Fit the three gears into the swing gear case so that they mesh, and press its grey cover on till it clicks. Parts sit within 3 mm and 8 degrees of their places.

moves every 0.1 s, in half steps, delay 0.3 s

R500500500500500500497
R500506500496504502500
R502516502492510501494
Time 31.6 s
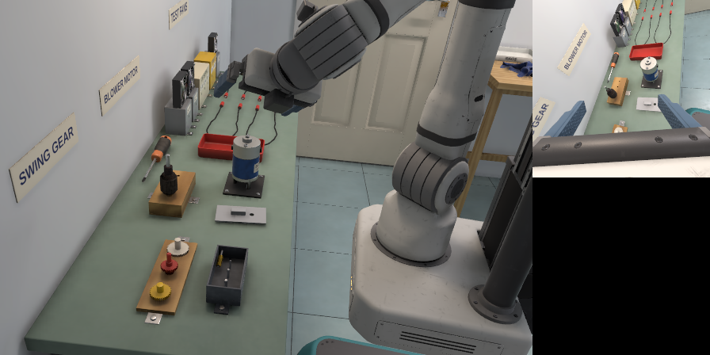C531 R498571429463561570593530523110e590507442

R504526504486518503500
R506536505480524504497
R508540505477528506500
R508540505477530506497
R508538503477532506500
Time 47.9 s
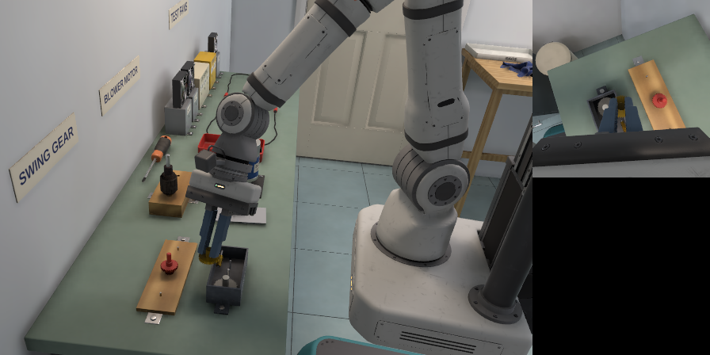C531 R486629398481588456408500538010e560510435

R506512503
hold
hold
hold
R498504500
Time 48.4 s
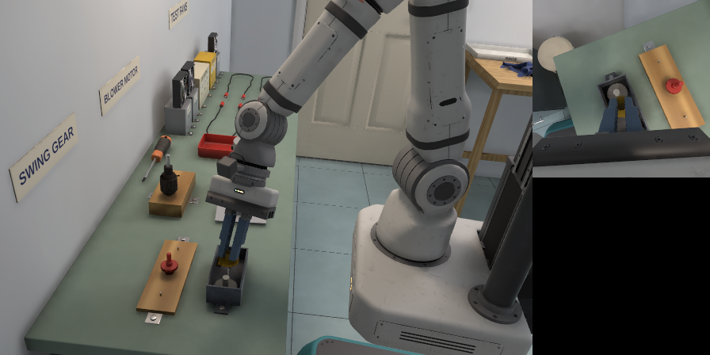C531 R493632401482588456408500538010e563509436

R500506500
R500510500
R500514502
R500516502
R500516500
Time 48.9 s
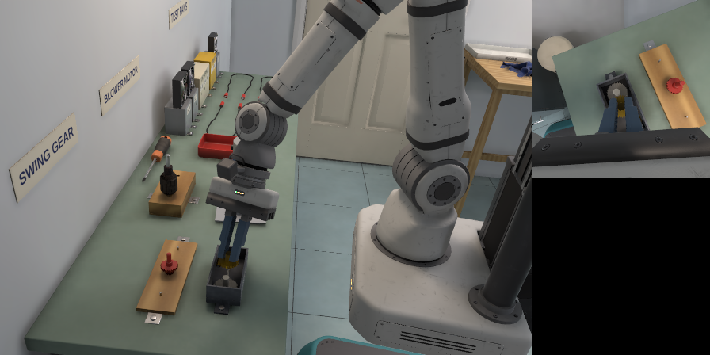C531 R493633401482588456408500538010e562510436

R500518500
R500520500
R500520500
R500516500
R500510500
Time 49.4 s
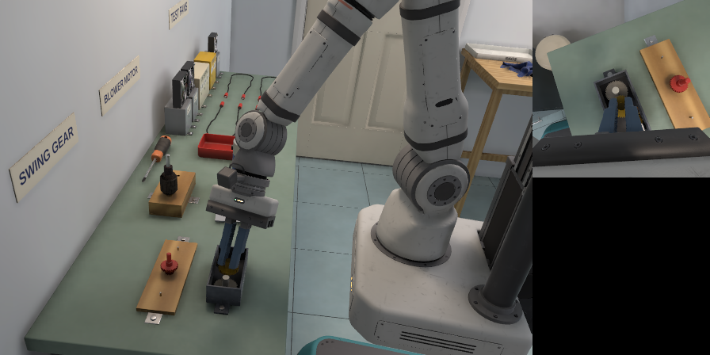C531 R493637401482588456408500538010e558511435

hold
hold
R500500500500500500510
R500500500500500500507
hold
hold
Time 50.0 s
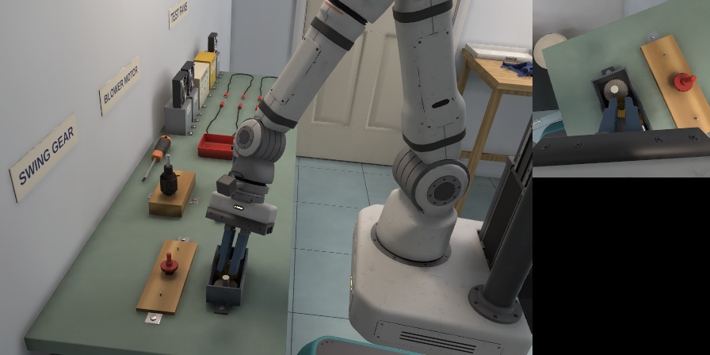C531 R493640401482588456408500538010e555512435

hold
hold
R498482502
R494464501500500500513
R473446505
R447442509
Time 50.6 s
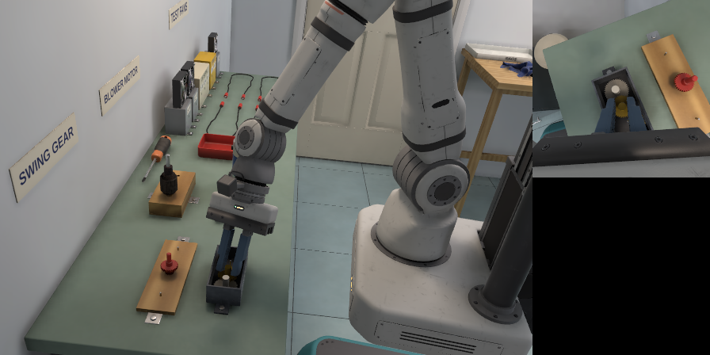C531 R493640401482588456407500538017e555512435

R422460514
R412482517502500500500
R416500516
R432504513
R455508510500500500500
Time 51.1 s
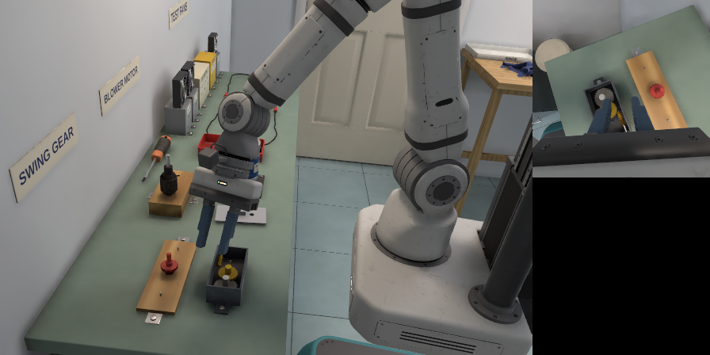C531 R483629403482588456407500538030e558511436

R473510505
R488508501
hold
hold
hold
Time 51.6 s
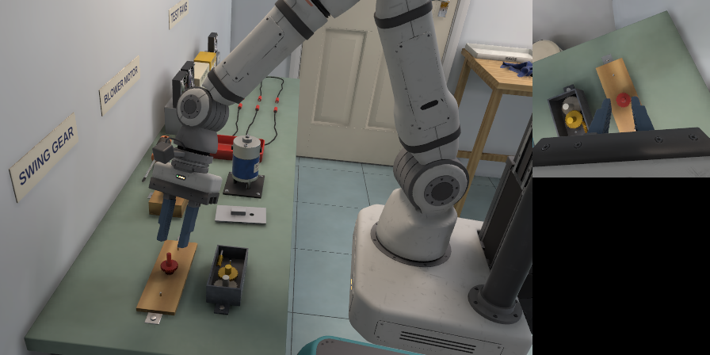C531 R468631406483588457407501538030e546515436

R498506496
R497516492500500500488
R497526490
R497528492
R499522494
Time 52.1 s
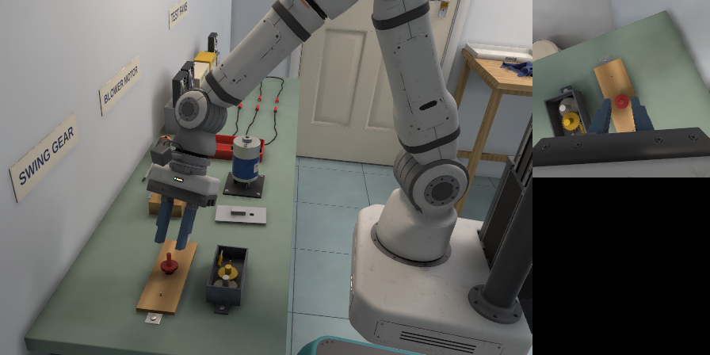C531 R467632406482588457407500538030e545515436

R500516498
R500510500
R500506500
hold
hold
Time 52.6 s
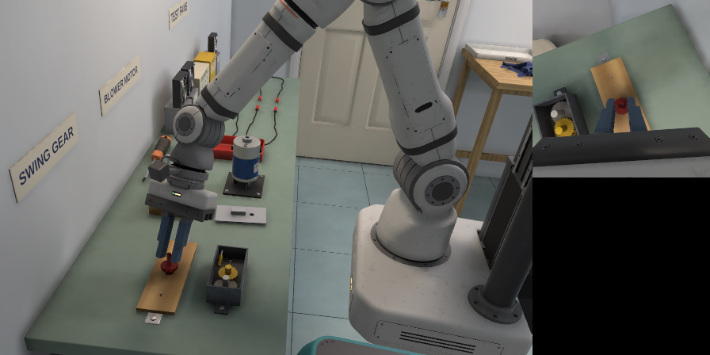C531 R467637404483588457407500538018e541517435

R500498500500500500482
hold
R500500500
hold
hold
hold
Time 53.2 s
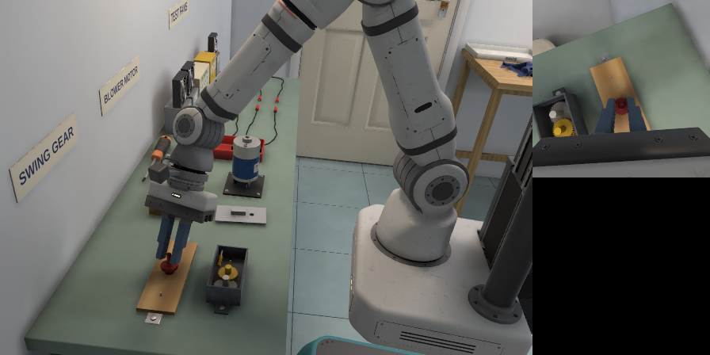C531 R466638404482588457407500538013e540518435

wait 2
R500482500
R506462501
R528444503
R556442508
R581458510
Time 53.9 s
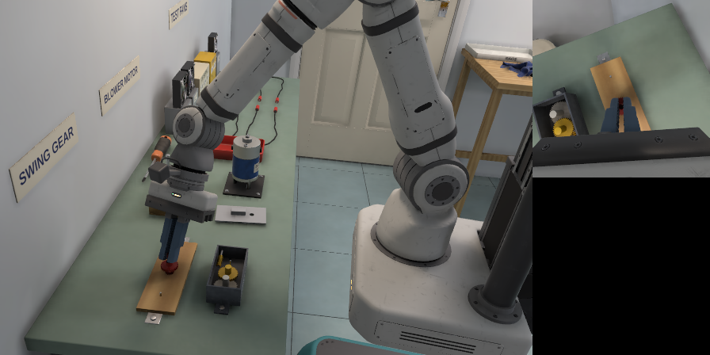C531 R466637404483588457407500538006e541517435

R595482512
R587502511
R571508509
R548512507
R528512505
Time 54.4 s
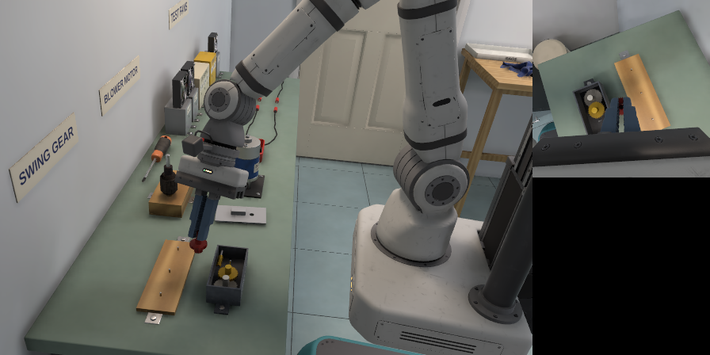C531 R479626405482588457408500538006e560510437

R512510501
hold
hold
hold
R500502500
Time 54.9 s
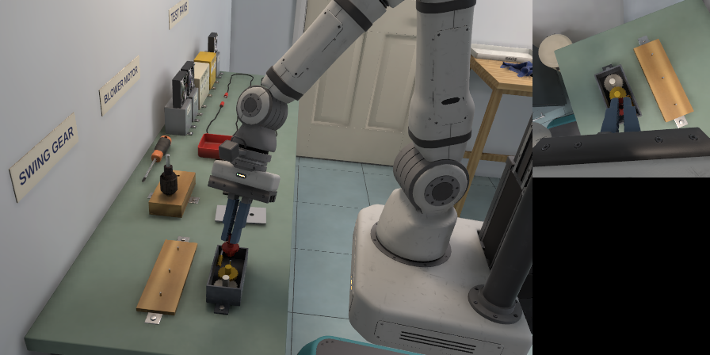C531 R493629407482588457407500538006e567508438

R500506502
R500512502
R500516500
R500516500
R500516500
R500518500
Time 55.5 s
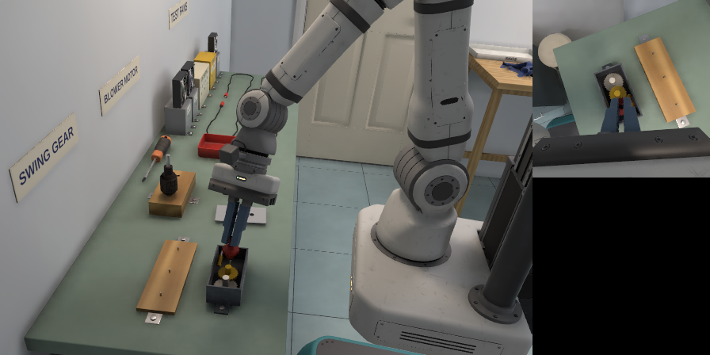C531 R493630407483588457407500538006e565509438

R500522500
R500520500
R500514500
R500508500
hold
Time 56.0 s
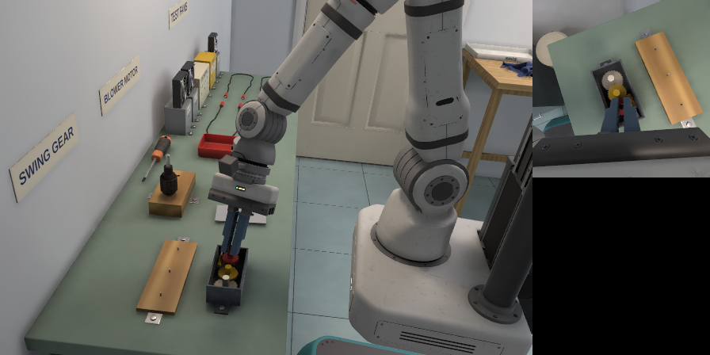C531 R493635407483588457407500538006e561510437

hold
hold
R500500500500500500510
hold
hold
hold
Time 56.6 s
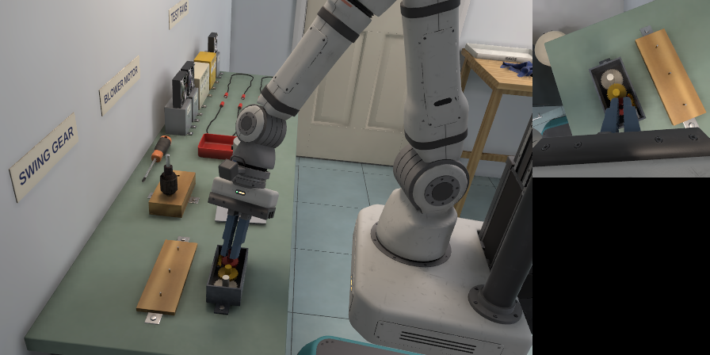C531 R493637407483588457407500538006e559510437

hold
hold
R500482500
R502466504502496502500
R503462526507476509500
R503472553515454516518
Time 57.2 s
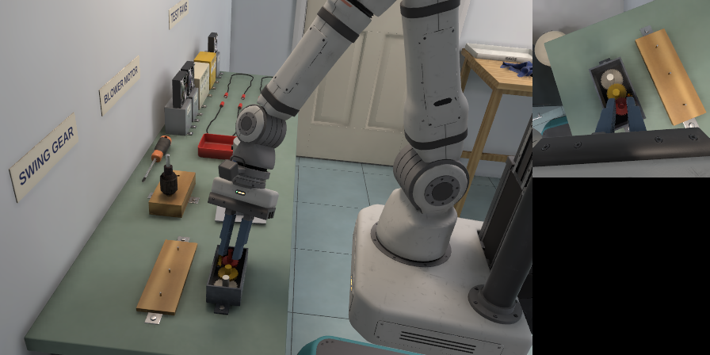C531 R493637407483588457407500538016e559510437

R502484564522438518500
R504494565526432521500
R504498561528430521500
R504500559528428519500
R505500555526428517500
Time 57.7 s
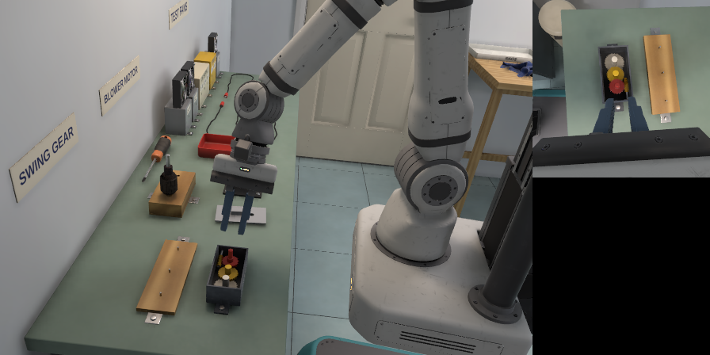C531 R494630418487591462401487504025e566509439

R503502553525428515500
R503500553525426511500
R503500553527426509500
R505500555525426507500
R504502557526426503500
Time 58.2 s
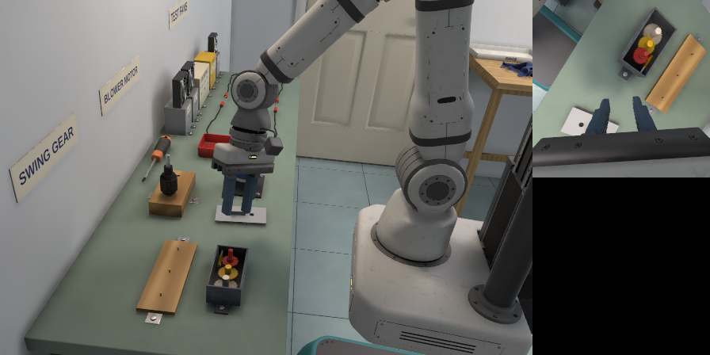C531 R495630431491596475419478446034e567508441

R502506557522432500500
R503514553518440498500
R503522547514452497500
R502526536510464499500
R502526522506480499500
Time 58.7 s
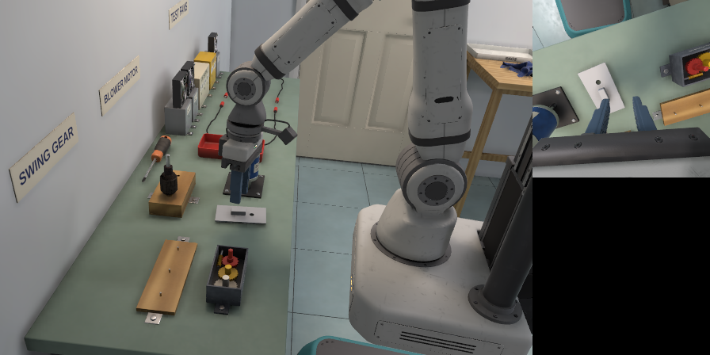C531 R496630446498600494476493403034e565509442

R501522510502492500500
R500514502502498500500
hold
hold
hold
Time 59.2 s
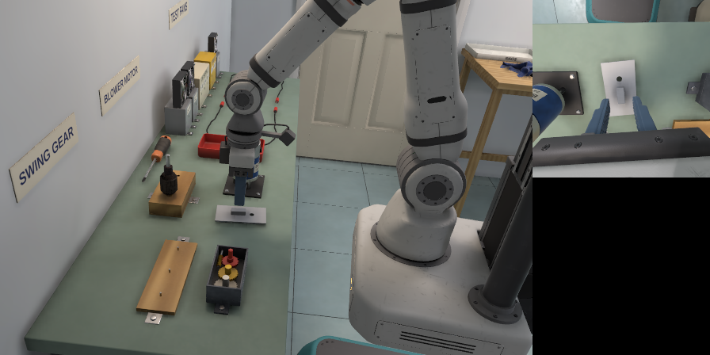C531 R496636453500600500499500400034e560510443

R502510500
R502522500500500500491
R502534502
R502536502500498500500
R502530500
R500520500
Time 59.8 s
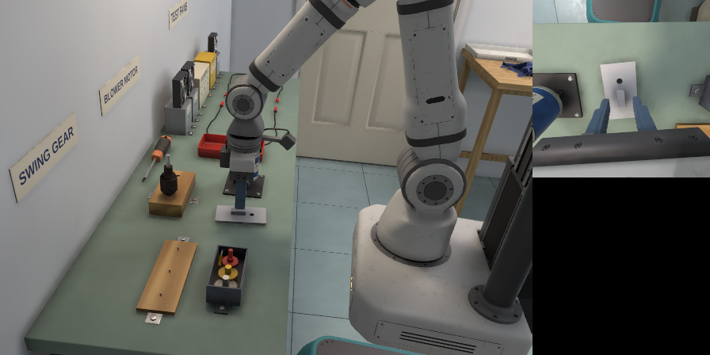C531 R497639453500600500499500400034e558511444

R500512500
R500506500
hold
R500502500500500500475
hold
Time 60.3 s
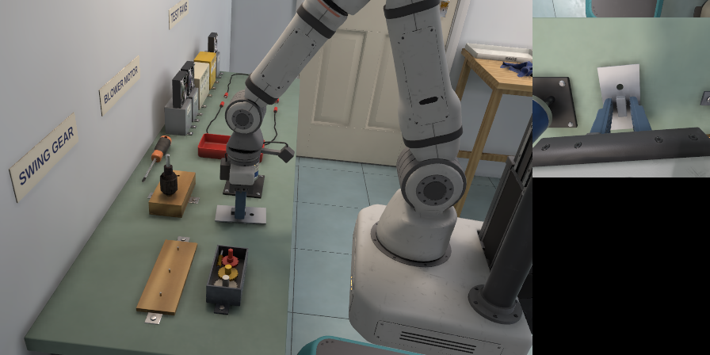C531 R497646453500600500500500400025e552513445

hold
hold
hold
hold
hold
hold
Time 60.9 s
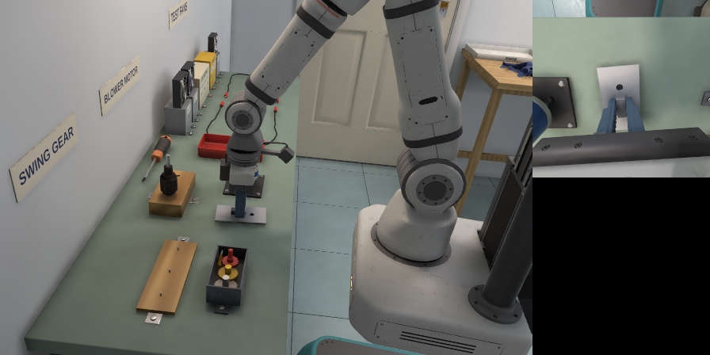C531 R497646453500600500500500400013e552513445

R500480500
R500456496
R498426484500492500500
R495412467500480500500
R490428443500458500500
R487456424500440500500
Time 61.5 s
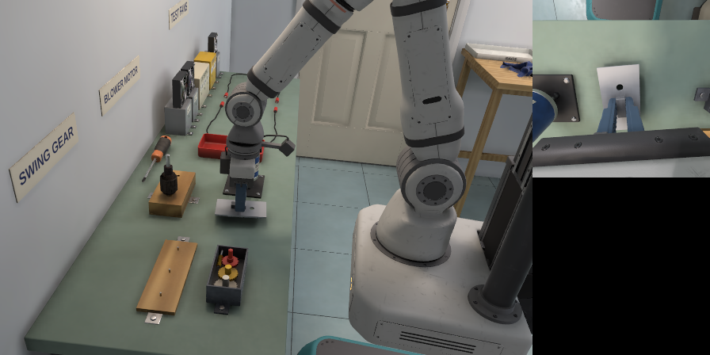C531 R497642453500600500500500400013e556511444

R484482416500426500500
R486494418498420500500
R488500422498416500500
R485500424500418500500
R487500426500422500500
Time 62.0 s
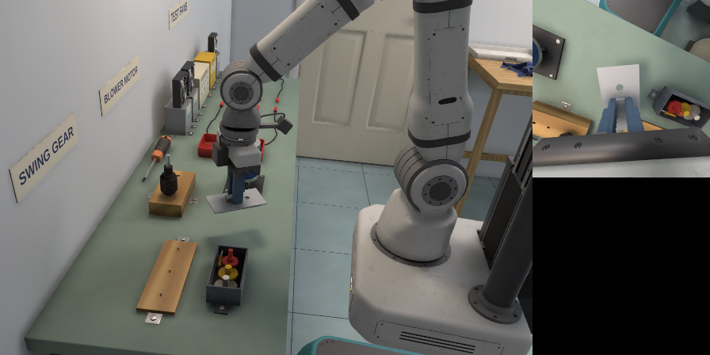C531 R494627438500600501539501408013e566509439

R487500428500426500500
R488502435498436500500
R490502439498446500500
R491504449500460500500
R492506457500470500500
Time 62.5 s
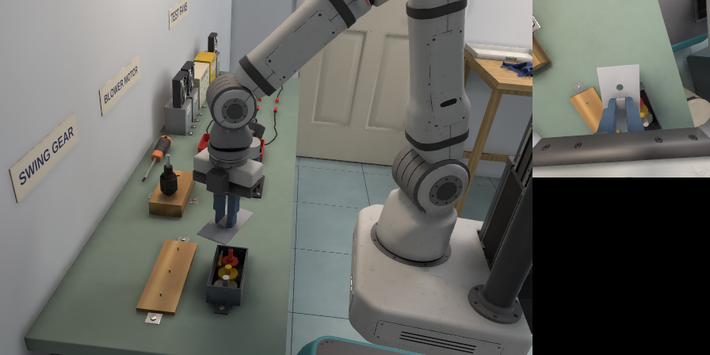C531 R490627417500600501593500462013e561510434

R495510469498482500500
R498510482498490500500
hold
hold
hold
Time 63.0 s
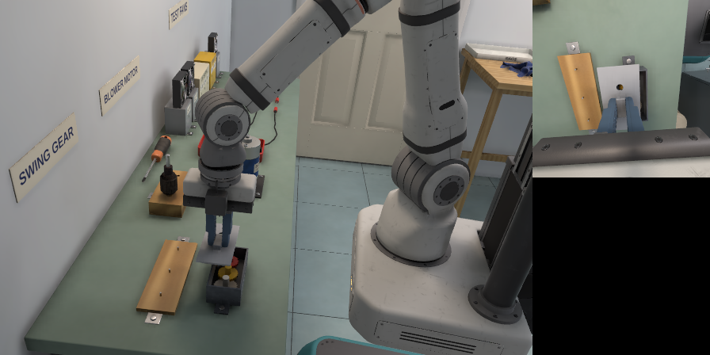C531 R488629406501600500599499490013e557511429

R509500495
R517500488
R524502484
R523506486
R515510491
R507512495
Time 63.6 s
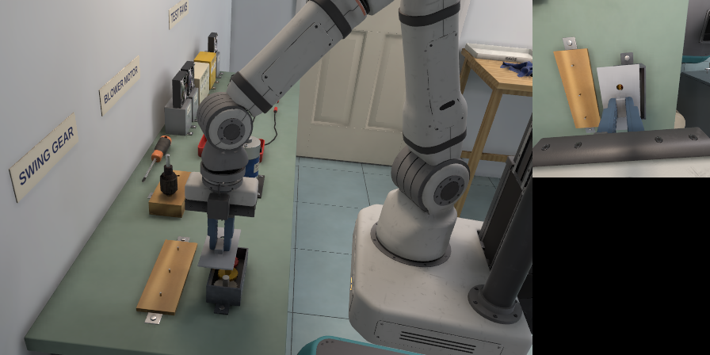C531 R490629404500600500600500491013e557511429

R502516498500502500500
R500518500
R500520500
R500520500
R500518500
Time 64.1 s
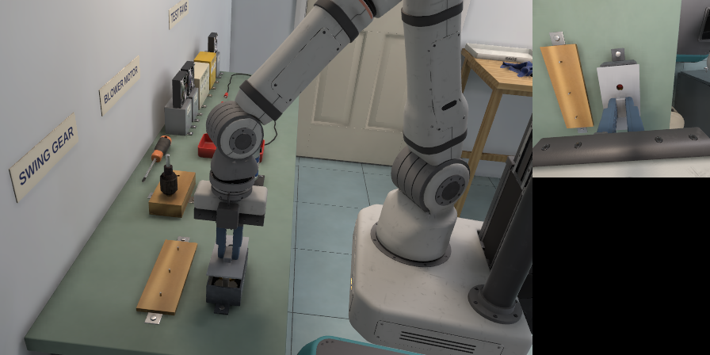C531 R493632402500600500600500491013e557511428

R500516500
hold
hold
R500504500
hold
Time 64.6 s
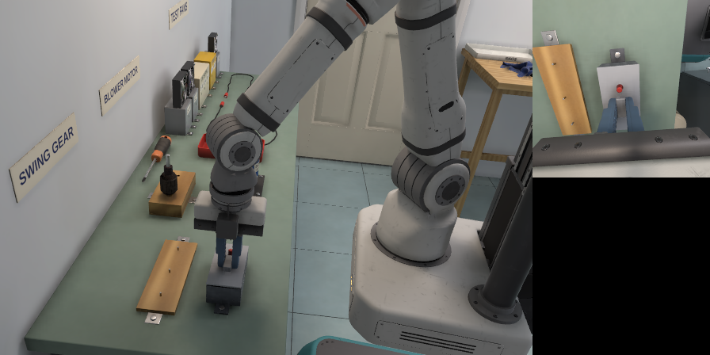C531 R493637402500600500600500491013e554513427

hold
R500508500
R500514500
R500520500
R500524500
R500526500
R500530500
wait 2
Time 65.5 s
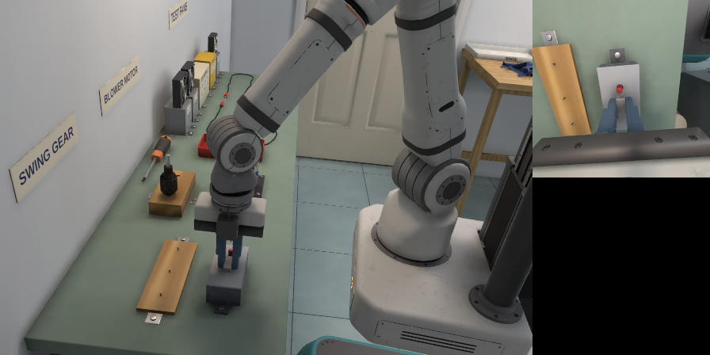C531 R493637402500600500600500490013e554513426

R500522500
R500512500
R500504500
R500498500
R500496500
hold
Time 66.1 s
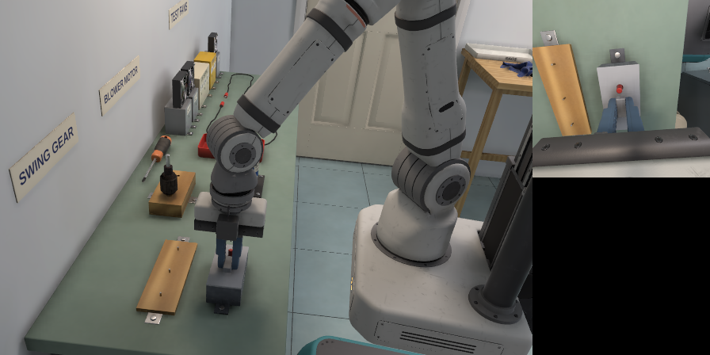C531 R493637402500600500600500490013e554513426

hold
R500496500500500500510
R500496500500500500508
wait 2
R500490500500500500509
R500470500
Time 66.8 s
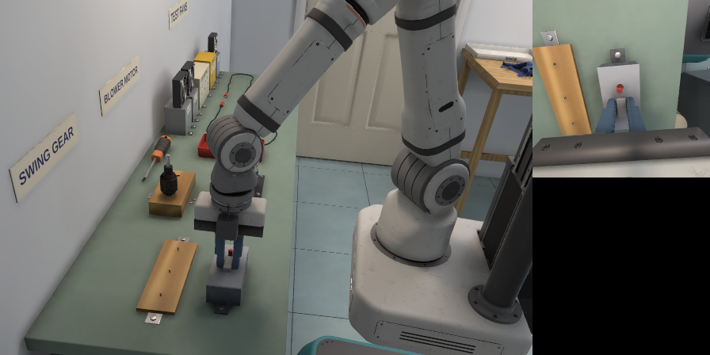C531 R493637402500600500600500490021e555512427

R504444502500500500534
R510418505
R519410508500500500540
R527420511500500500539
R529440511500500500540
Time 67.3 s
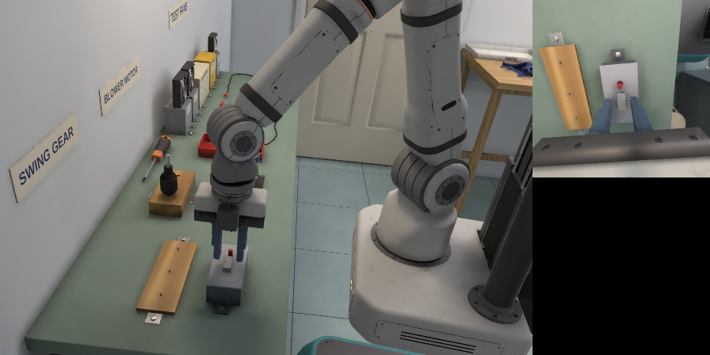C531 R493631402500600500600500490032e559511428

R523460508500500500540
R516478506500500498537
R508492503
hold
hold
